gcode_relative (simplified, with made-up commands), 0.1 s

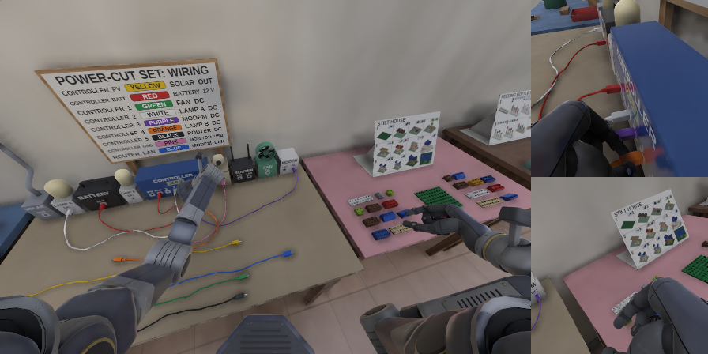R 360 -383 261, 44 56 -70, 78 -62 -1, 12, tips 15 28 124, 15 66 126, 6 44 74, -10 40 66, -22 39 59. L 639 346 43, 47 19 -86, 36 -93 -1, 0, tips 18 -36 124, 17 -57 126, 7 -45 63, -10 -43 56, -22 -42 51. Base. Head 0 46. Camera 113 0 672, 70 0 -72, 0 -100 0

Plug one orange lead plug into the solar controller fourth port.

T1 G91 G1 X-1.2 Y-0.6 Z-1.7 A0.0 B0.0 C0.0 S12.8
T2 G91 G1 X0.0 Y0.0 Z0.0 A0.0 B0.0 C0.0 S0.5
T2 M100 (thumb) 0.0 2.8 1.7
T2 M100 (index) -0.4 -2.8 2.0
